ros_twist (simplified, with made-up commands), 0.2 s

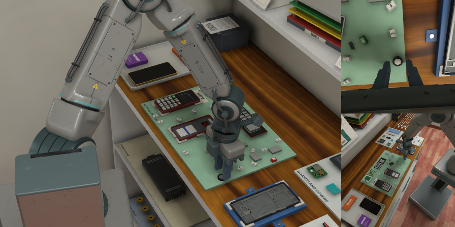R 184 -390 39, 0 0 -100, -96 -28 0, 29. Base. Camera -818 -54 1094, 76 -15 -64, -19 -98 0

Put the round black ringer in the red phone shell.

twist: {linear: {x: 0.000, y: 0.001, z: -0.005}, angular: {x: 0.00, y: 0.00, z: 0.00}}
gripper: {position: 0.029}
cmd_vel: {linear: {x: 0.000, y: 0.000}, angular: {z: 0.00}}
